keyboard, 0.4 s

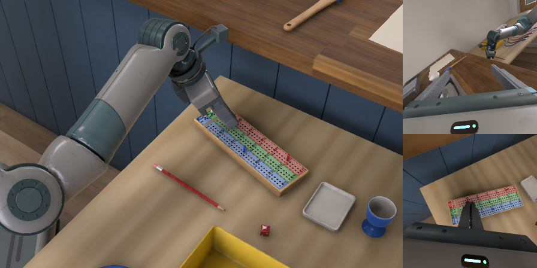R 67 759 763, 48 87 15, 31 0 -95, 3. L -47 478 1104, 50 29 -82, -85 34 -40, 128. Camera 797, 1 72 69, 100 -1 0

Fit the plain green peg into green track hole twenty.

R> r3 s1 i1 q17 x3
